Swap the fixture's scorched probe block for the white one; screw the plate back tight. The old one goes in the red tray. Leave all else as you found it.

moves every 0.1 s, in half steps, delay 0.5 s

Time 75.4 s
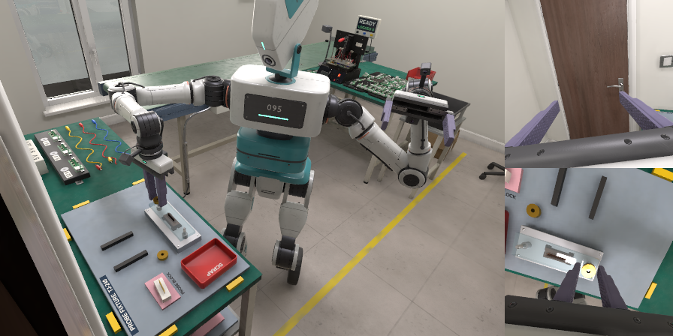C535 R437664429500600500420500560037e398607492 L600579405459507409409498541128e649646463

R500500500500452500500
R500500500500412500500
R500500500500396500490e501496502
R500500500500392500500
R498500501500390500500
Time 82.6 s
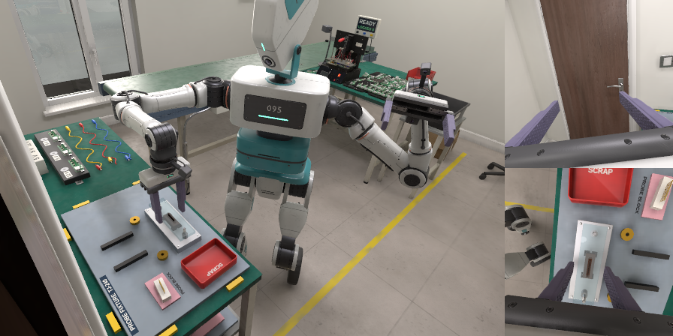C535 R450666415500600500427500432064e407607476 L600579405459507409409498541128e649646462

R500498500500500500476
hold
hold
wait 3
R500492500
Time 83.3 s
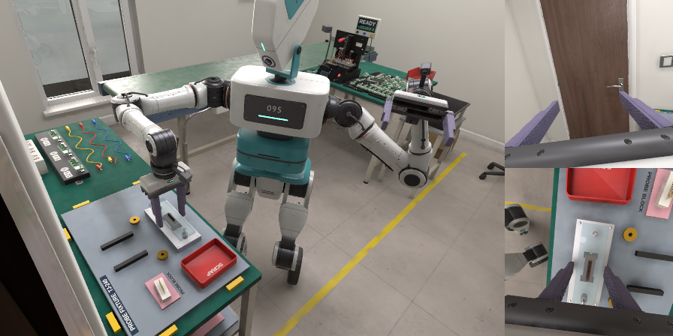C535 R450669415500600500427500432064e407609476 L600579405459507409409498541128e649646462

R500480500
R500468500
R500460500
R488458487
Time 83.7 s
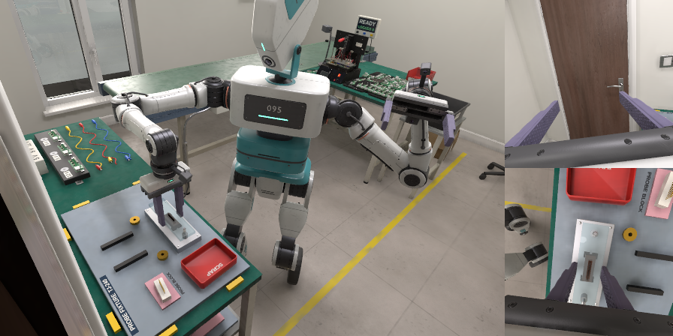C535 R450669415500600500427500432049e407609476 L600579405459507409409498541128e649646462

R466466468
R448478451
R435490441
R432498436
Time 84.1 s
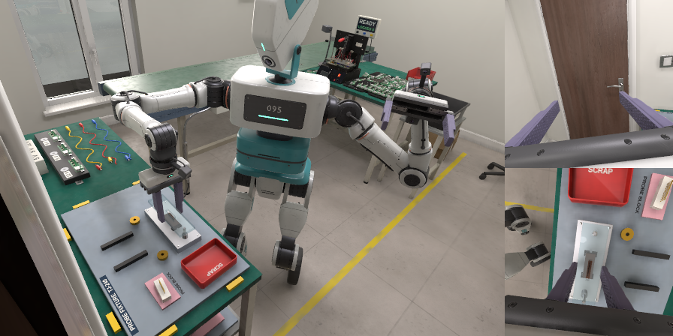C535 R450664415500600500427500432049e407608476 L600579405459507409409498541128e649646462

R429502433
R434516440
R445538451
R463556465
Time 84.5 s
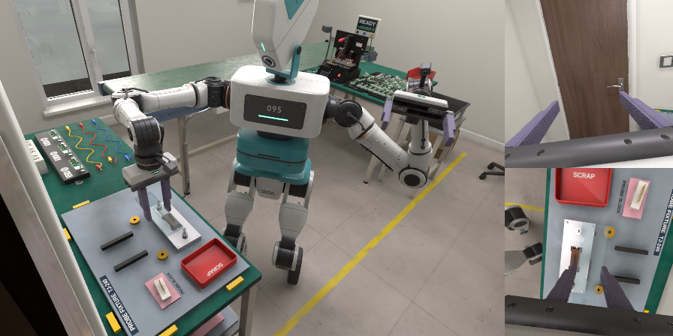C535 R441657407500600501427501432049e409605474 L600579405459507409409498541128e649646462

R482564483
R495556496
R500542500
R500524500
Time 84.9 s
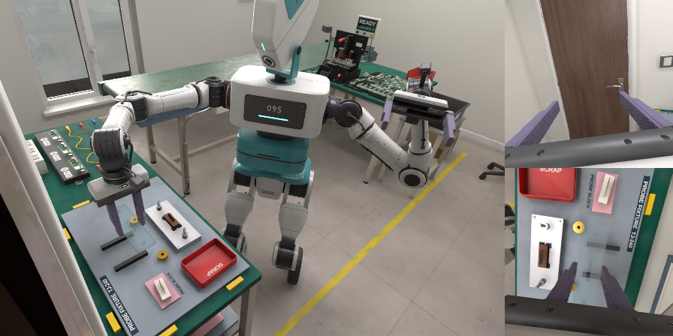C535 R427660394501600501427501432049e414604467 L600579405459507409409498541128e649646462

hold
hold
R500500500
hold
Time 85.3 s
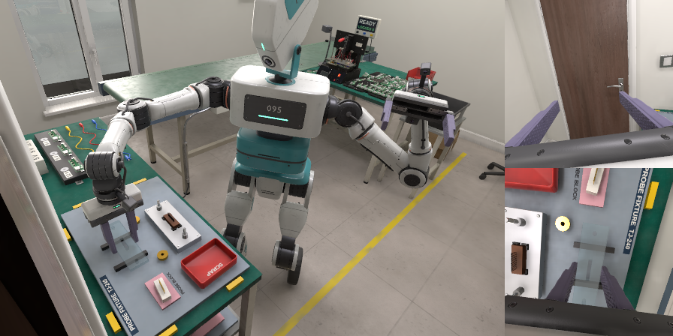C535 R423672391500600500427500432049e416609465 L600579405459507409409498541128e649646462

R500500500500500500513
hold
hold
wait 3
R500492500
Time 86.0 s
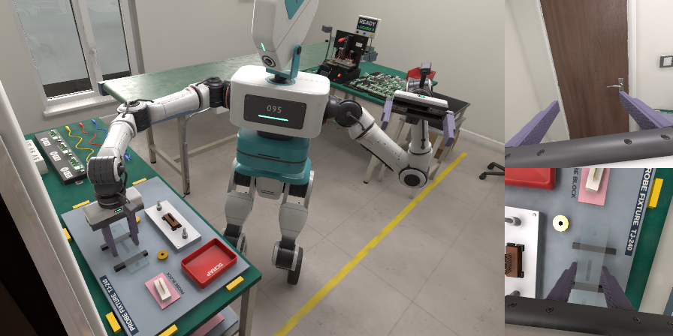C535 R423674390500600500427500432049e416610465 L600579405459507409409498541128e649646462

R500478500
R505456504498500497500
R512436509494500495500e483470518
R527438522486500488500
R550460540476500478500
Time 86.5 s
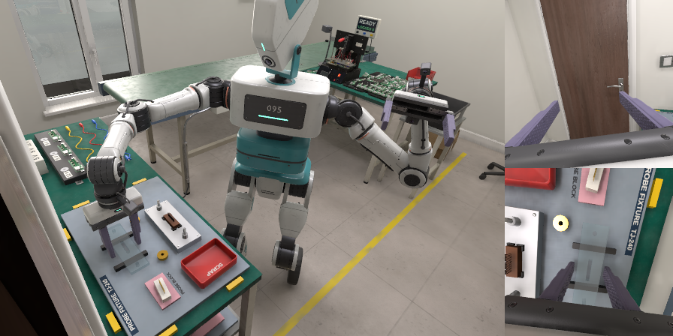C535 R423674390500600500427500432062e416610465 L600579405459507409409498541128e649646462

R563480553470500470500
R568488556467500467500
R568490556467500467500
R568490556467500467500
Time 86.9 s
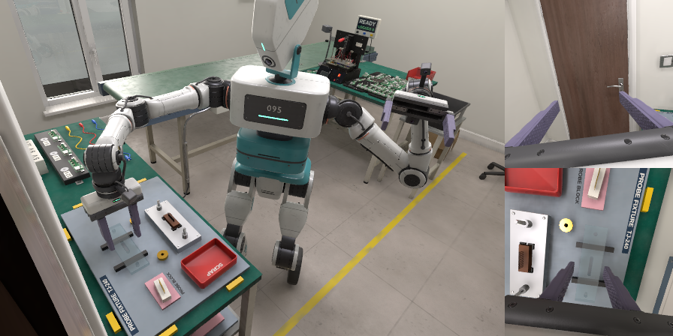C535 R424665391502600498427500432062e414606467 L600579405459507409409498541128e649646462

R560490550471500469500
R547490539479498476500
R531494524486498485500
R514498512494500492500
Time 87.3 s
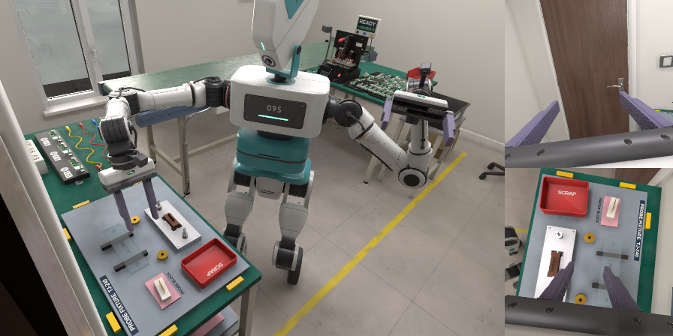C535 R437659402520595476426499432062e400609488 L600579405459507409409498541128e649646462

R504500502
hold
hold
hold
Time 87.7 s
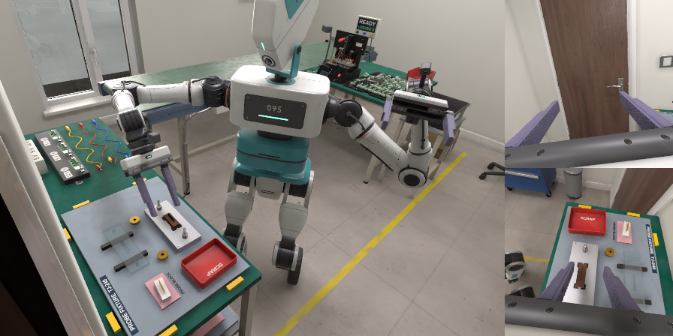C535 R449656412539581457426499432062e394612510 L600579405459507409409498541128e649646462

R500514500500500500476
R497528500
R497542500
R498550501
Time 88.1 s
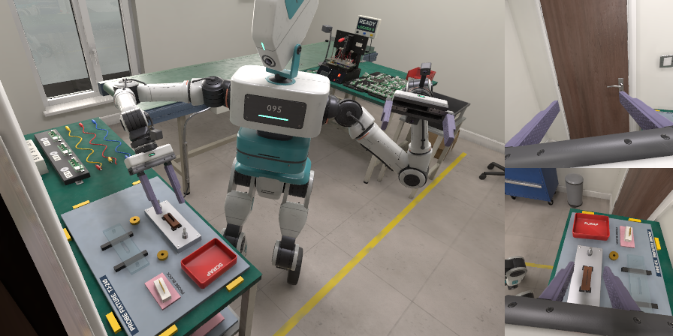C535 R451656414541579455426500432062e394611513 L600579405459507409409498541128e649646462

R500544500
R500534500
R500518500
hold
